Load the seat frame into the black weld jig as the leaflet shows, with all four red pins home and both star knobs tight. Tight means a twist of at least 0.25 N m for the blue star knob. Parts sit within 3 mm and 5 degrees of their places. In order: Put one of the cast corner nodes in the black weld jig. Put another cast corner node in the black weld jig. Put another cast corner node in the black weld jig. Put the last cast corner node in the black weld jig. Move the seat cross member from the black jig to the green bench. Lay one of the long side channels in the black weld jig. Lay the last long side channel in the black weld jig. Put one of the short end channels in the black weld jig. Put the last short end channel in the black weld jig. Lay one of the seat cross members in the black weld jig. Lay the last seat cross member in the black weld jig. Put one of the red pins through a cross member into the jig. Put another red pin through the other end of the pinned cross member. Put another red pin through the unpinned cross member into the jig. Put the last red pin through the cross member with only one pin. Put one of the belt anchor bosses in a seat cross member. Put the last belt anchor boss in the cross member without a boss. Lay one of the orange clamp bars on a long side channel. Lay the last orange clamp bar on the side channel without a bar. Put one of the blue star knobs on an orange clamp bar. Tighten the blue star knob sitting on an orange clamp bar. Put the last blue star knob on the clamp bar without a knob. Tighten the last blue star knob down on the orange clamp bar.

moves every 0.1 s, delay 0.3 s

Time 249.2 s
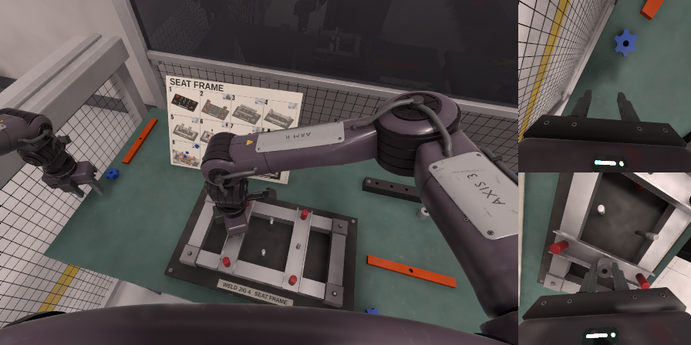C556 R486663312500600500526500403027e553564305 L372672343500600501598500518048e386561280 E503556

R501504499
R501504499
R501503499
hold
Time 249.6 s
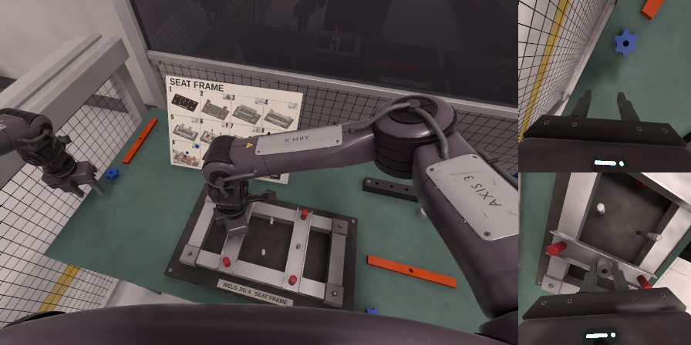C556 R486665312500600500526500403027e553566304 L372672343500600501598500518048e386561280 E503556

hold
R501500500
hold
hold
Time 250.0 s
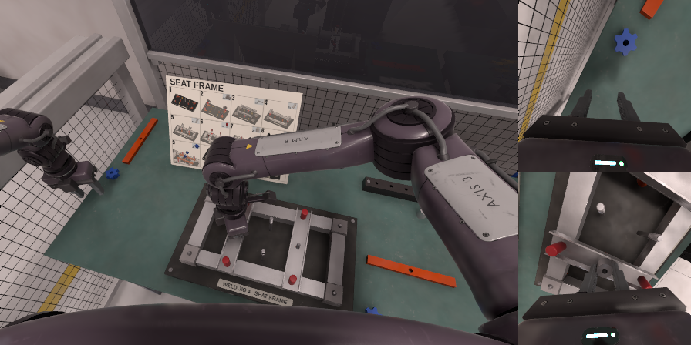C556 R486665312500600500526500403027e553566305 L372672343500600501598500518048e386562280 E503556

hold
R501499499
hold
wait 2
R501499499500500500513
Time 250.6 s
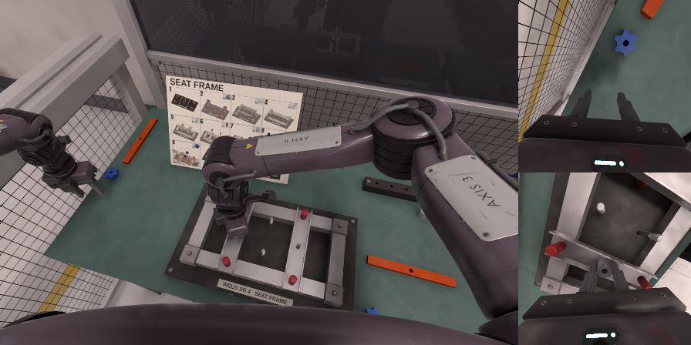C556 R486665312500600500526500403027e553566304 L372672343500600501598500518048e386561280 E503556

hold
hold
hold
hold
hold
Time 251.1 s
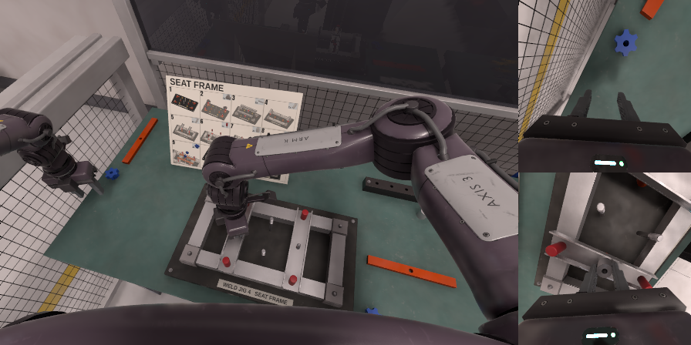C556 R486665312501600500526500403027e553566304 L372672343500600501598500518048e386561280 E503556

hold
R501495499
R501489499500500501513
R503484499
R506482499
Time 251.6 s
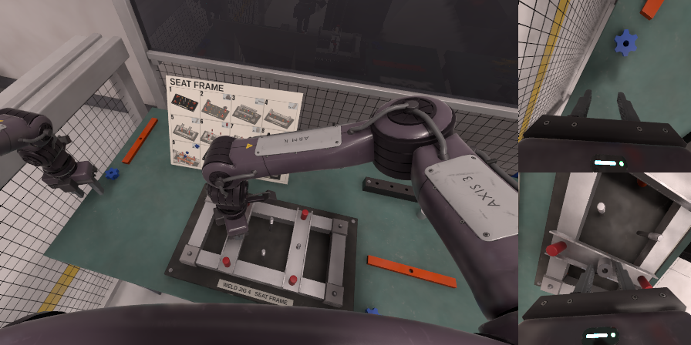C556 R486665312501600500526500403040e553565304 L373672343500600501598500518048e386561280 E503556

R513485500
R524489502
R535493503
R544496505
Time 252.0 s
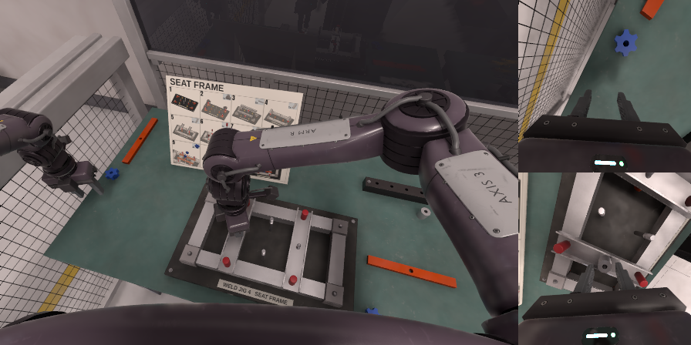C556 R488658312500600500526500403046e558562305 L373672343500600501598500518048e386561280 E503556

R550498506
R552499506e540490492
R552501506
R552502506
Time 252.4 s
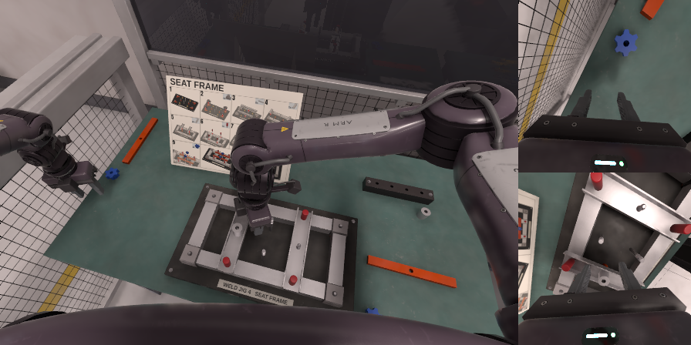C556 R507656315500600500526500403053e575559303 L373672343500600501598500518048e386561280 E503556

R552502505
R552502506
R553503506
R553504506e530495479
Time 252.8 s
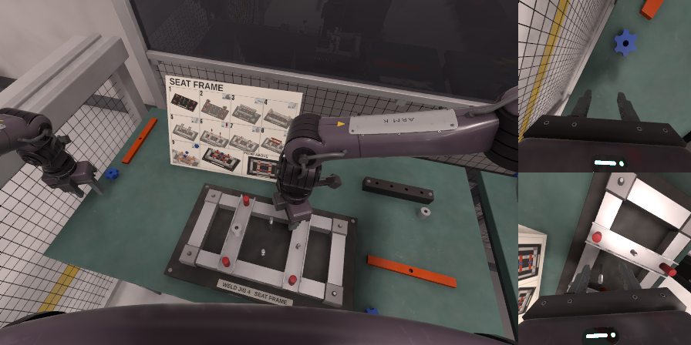C556 R526656317500600500526500403053e593556297 L372672343500600501598500518048e386561280 E503556

R552504506e528494478
R552505506e525495478
R552505507
R552505506
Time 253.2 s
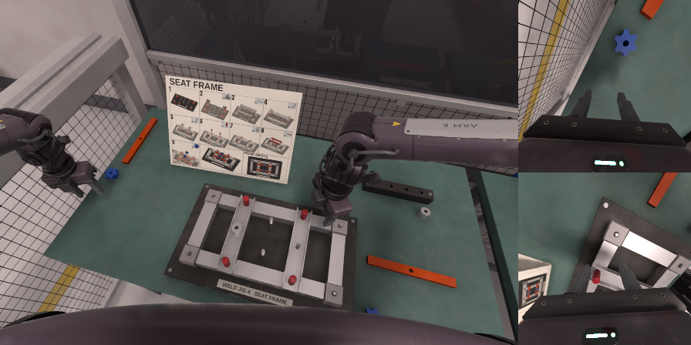C556 R552658321500600500526500403053e608554287 L372672343500600501598500518048e385561280 E503556

R552506506
R553506506
R552506506
R552507506e507499491
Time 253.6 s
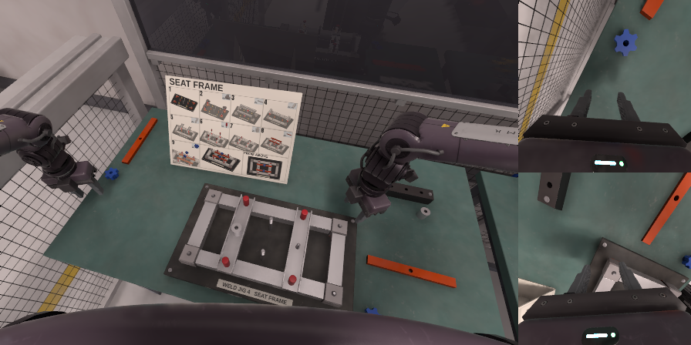C556 R574661324500600500526500403053e617553277 L372672343500600501598500518048e385561280 E503556

R552508506
R551507507
R551508506
R550509506
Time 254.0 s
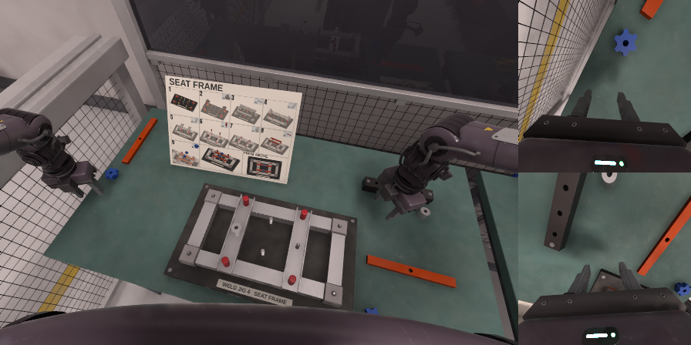C556 R597664328499600500526500403053e621553270 L372672343500600501598500518048e385562280 E503556

R547510505
R541509505
R530509504
R519509502
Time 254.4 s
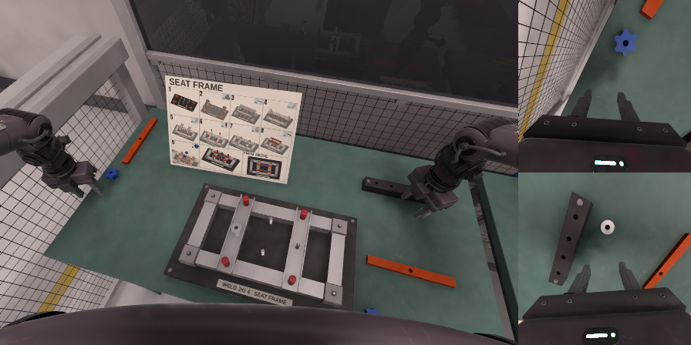C556 R619668331499600500526500403053e622555269 L372672343500600501598500518048e385562280 E503556

R510506500
hold
hold
R500499498
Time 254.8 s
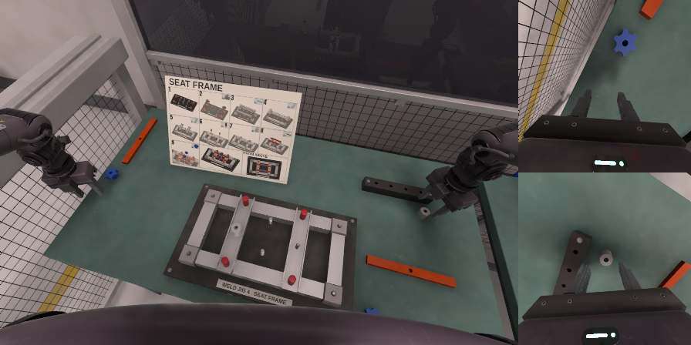C556 R628672332499600500526500403053e620558271 L372672343500600501598500518048e385561280 E503556

hold
R500502498
R500507497
R500512497
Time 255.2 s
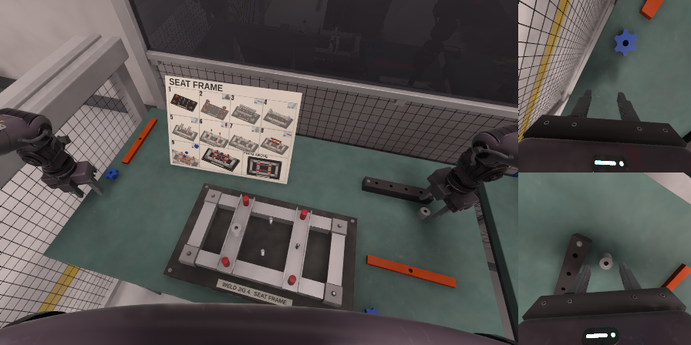C556 R628672332500600500526500403053e620558271 L372672343500600501598500518048e385561280 E503556

R500515498
R500514498
R500511498501499499500
R500506498
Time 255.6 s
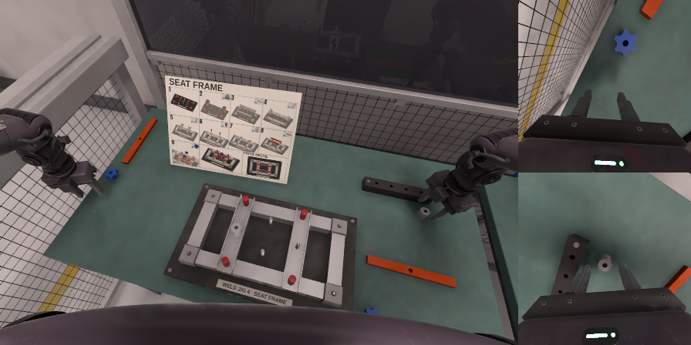C556 R629676332500600500526500403053e619561273 L372672343500600501598500518048e385562280 E503556

R500502498500500500500
hold
R500499499500500500460
R500499499500500500460
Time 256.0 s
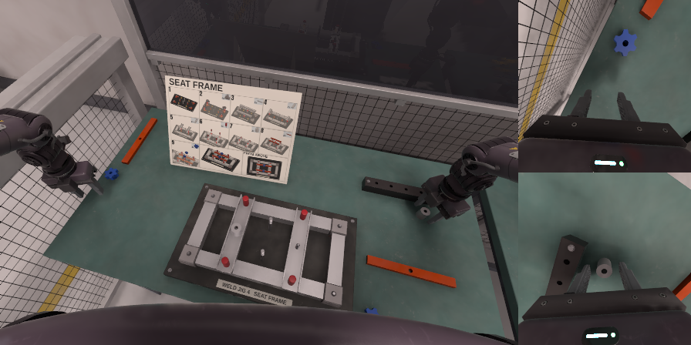C556 R629681331501600500527500404053e618563273 L372672343500600501598500518048e385561280 E503556

R500499499500500500460
hold
R500499499500500500460
R500499499500500500469
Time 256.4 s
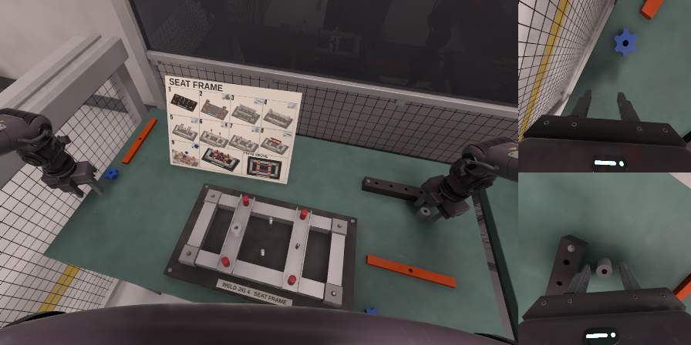C556 R628681331500600500527500404046e618563273 L372672343500600501598500518048e385561280 E503556

hold
R500494498
R499487498
R493484497
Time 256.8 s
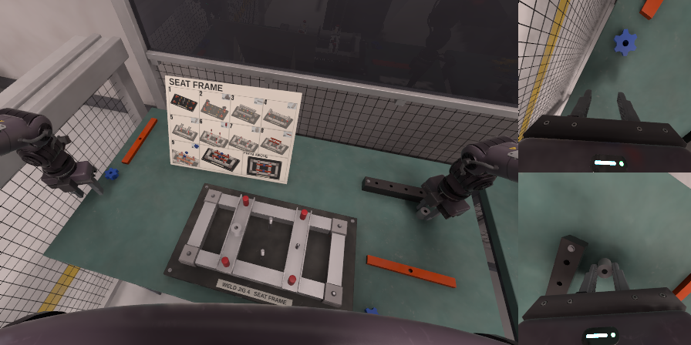C556 R629681331500600500527500404027e618563274 L372672343500600501598500518048e385562280 E503556

R484484494
R473485491
R463485488
R456485486
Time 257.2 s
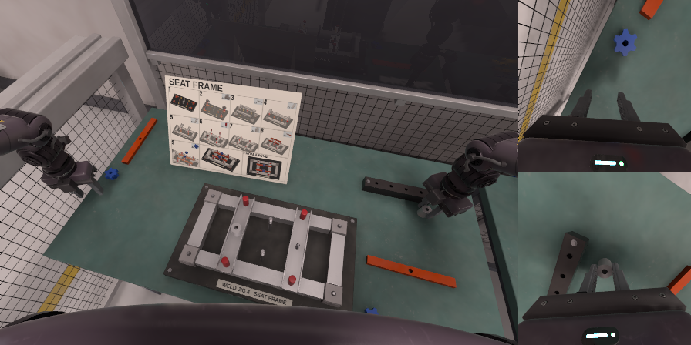C556 R625675330500600500527500404027e621559270 L372672343500600501598500518048e385561280 E503556

R453486485
R452487484
R451487484
R451488484
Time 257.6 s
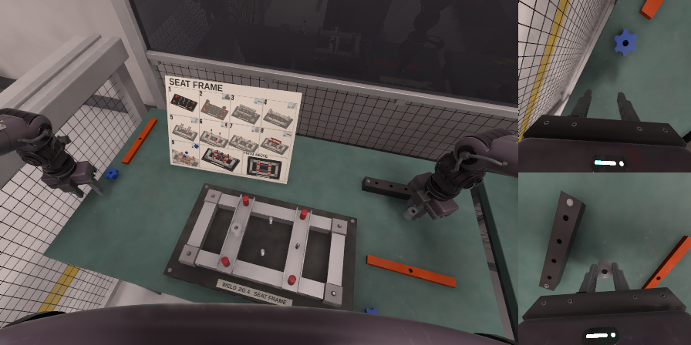C556 R604668324501600500527500404027e624556266 L372672343500600501598500518048e385562280 E503556

R451489484e493497513
R451490484
R451490485
R451491483
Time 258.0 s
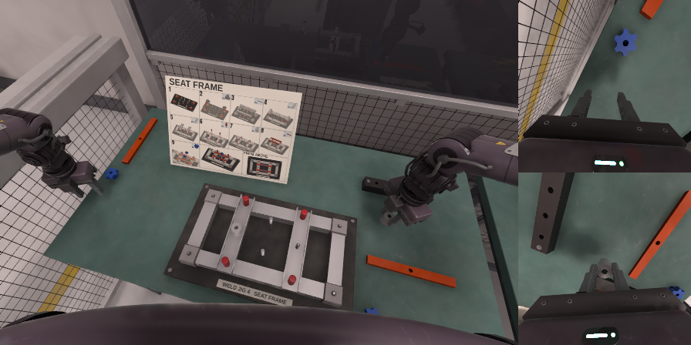C556 R585664318501600500527500404027e623555267 L372672343500600501598500518048e385562280 E503556

R451491484
R451491484
R451492484e475502529
R451493484e472502530
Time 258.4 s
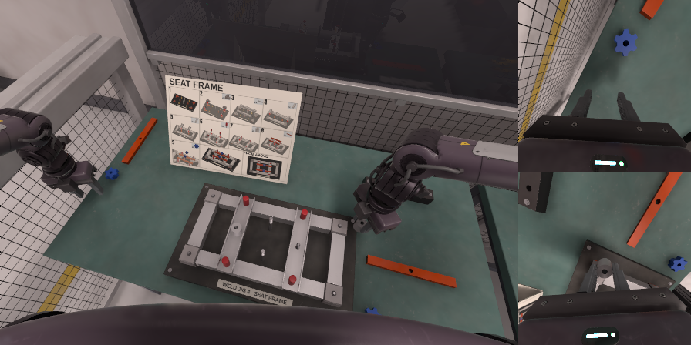C556 R561659311500600500526500404027e618556275 L372672343500600501598500518048e385561280 E503556

R451494484e468504530
R455496485e467506527
R461498487
R471501490
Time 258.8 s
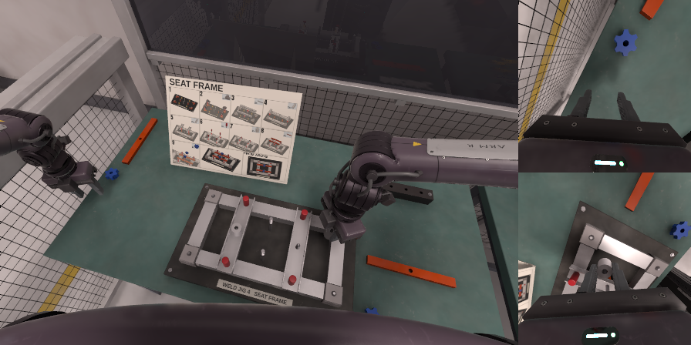C556 R539657304500600500527500404027e607557288 L372672343500600501598500518048e386562280 E503556

R481504492
R491504495
hold
R501500499
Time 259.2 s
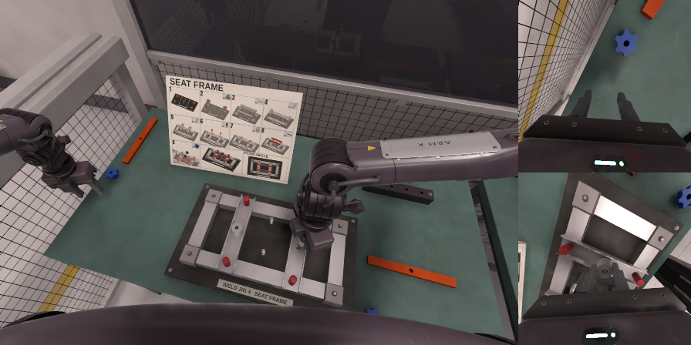C556 R528657301500600500527500404027e596560295 L372672343500600501598500518048e386561280 E503556

hold
hold
R500500499
R501501500501500500500
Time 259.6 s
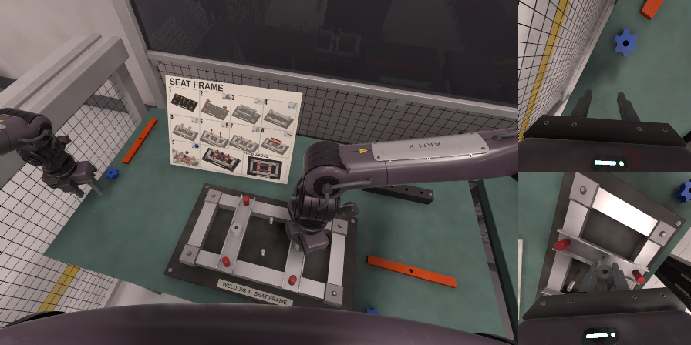C556 R527658301500600500527500404027e595561295 L372672343500600501598500518048e385561280 E503556

R501502501
R501504500
R501505499
R501504498
R501504499
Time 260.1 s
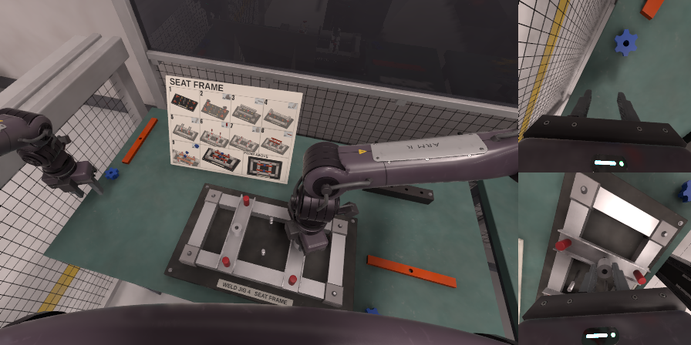C556 R527659301500600500526500404027e595561296 L372672343500600501598500518048e386561280 E503556

R501504499
R501504499
R501505499
R501505499
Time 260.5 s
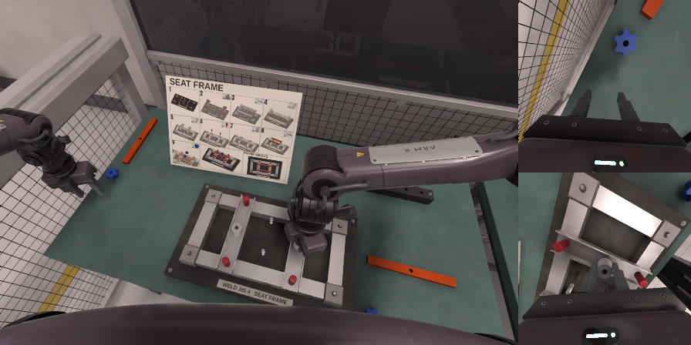C556 R527661301500600500527500404027e595563295 L372672343500600501598500518048e386561280 E503556

R501504499
R501504499
R501505499
R501505499
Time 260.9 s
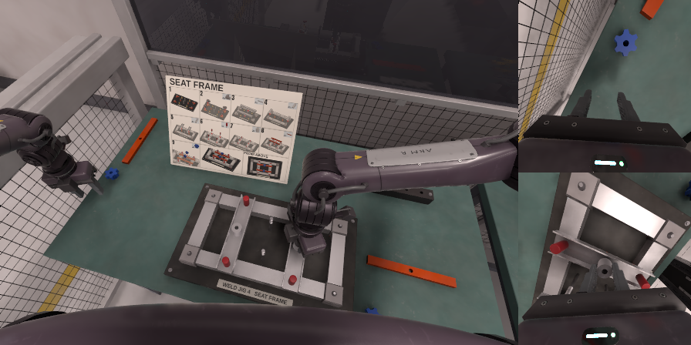C556 R527663301500600500527500404027e594564295 L372672343500600501598500518048e386561280 E503556

R501504499
R501503499
hold
hold
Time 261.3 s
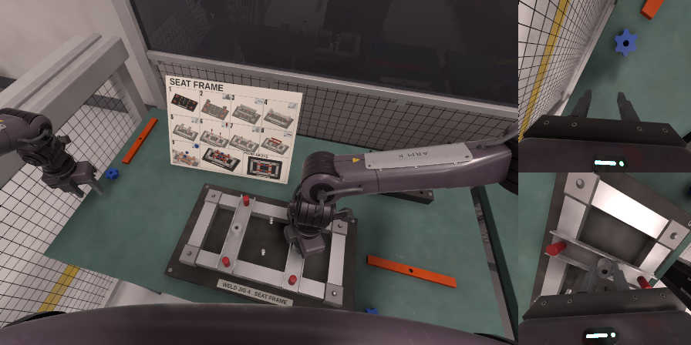C556 R527665301500600500527500404027e594565295 L372672343500600501598500518048e386561280 E503556

R501500499
hold
hold
hold
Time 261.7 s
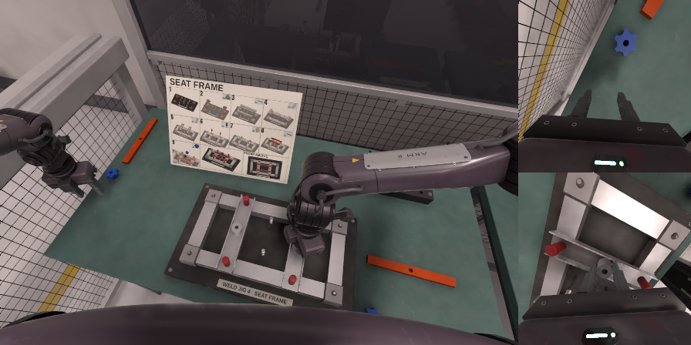C556 R527665301500600500527500404027e594565296 L372672343500600501598500518048e386562280 E503556

R501499499
hold
hold
hold
R501500499500500500513
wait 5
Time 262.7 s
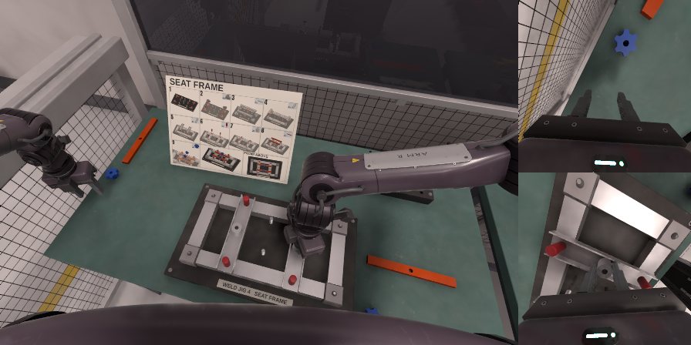C556 R527665301500600500527500404028e594565295 L372672343500600501598500518048e386561280 E503556

R501499498
R501494498
R501487499500500500508
R503484501
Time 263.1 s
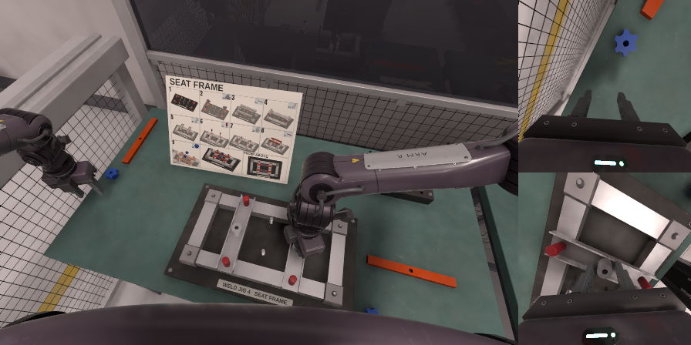C556 R527665301500600500527500404040e594565295 L372672343500600501598500518048e386561280 E503556

R506484503
R513489508500501501500
R522495515
R531500521500501500500
